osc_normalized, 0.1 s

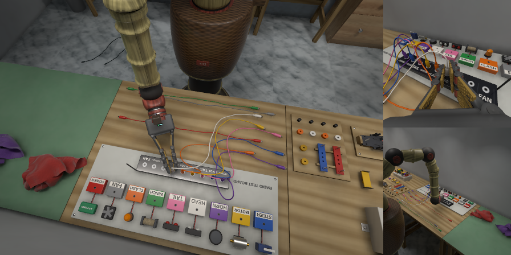R 696 -33 60, 81 41 -42, 46 -89 2, 11. Base. Camera 817 70 680, -41 -9 -91, -18 98 -1

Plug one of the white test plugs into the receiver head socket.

[0.000, 0.000, 0.000, 0.000, 0.000, 0.000, 0.61, 0.000, 0.000, 0.000]
